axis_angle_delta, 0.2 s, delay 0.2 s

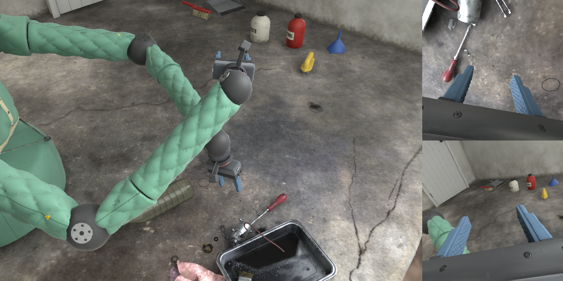R 924 46 571, 3 99 -13, 99 -4 -9, 72. L 916 -80 139, 22 1 -98, -82 54 -18, 58. Camera 865 -908 1093, -1 75 -67, 100 -1 -2

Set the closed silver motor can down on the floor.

right position: 0.0 0.1 0.0
left position: -0.4 1.3 0.4; rotation: 0.26 0.96 0.09 0.4
